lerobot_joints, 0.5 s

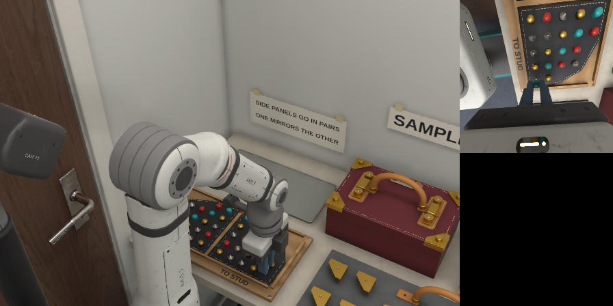R joints 5 -2 143 0 39 -93, 347 -25 858, 0 0 -100, 100 -4 0, 13. Torso joints 373. Camera -344 -394 1849, 64 41 -65, 50 -86 -5
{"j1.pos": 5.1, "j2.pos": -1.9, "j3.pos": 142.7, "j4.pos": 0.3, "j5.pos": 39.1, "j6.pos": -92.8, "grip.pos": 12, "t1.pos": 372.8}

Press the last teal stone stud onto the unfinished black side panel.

{"j1.pos": 5.1, "j2.pos": 0.6, "j3.pos": 144.0, "j4.pos": 0.2, "j5.pos": 35.4, "j6.pos": -92.7, "grip.pos": 0, "t1.pos": 372.8}
